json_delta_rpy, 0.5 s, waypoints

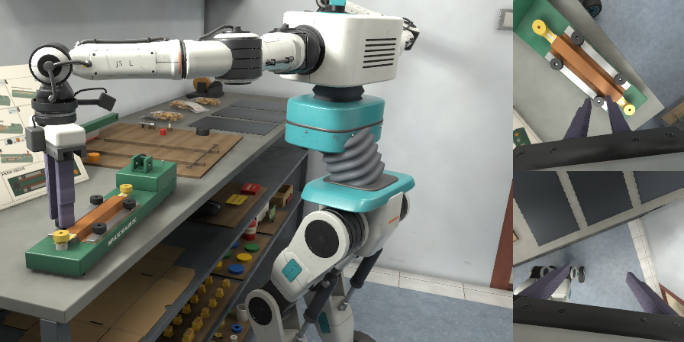R 360 -399 198, 0 0 -100, -13 -99 0, 128. L 107 783 64, 0 0 -100, -98 19 0, 33. Base. Camera -666 1231 428, 59 -75 -30, -77 -63 5

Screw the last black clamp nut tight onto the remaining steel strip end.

{"right": {"position": {"x": 0.3, "y": -0.2, "z": 0.2}}, "left": {"position": {"x": 0.5, "y": -0.3, "z": 0.0}, "rotation": {"roll": -0.1, "pitch": -0.1, "yaw": 63.0}}}
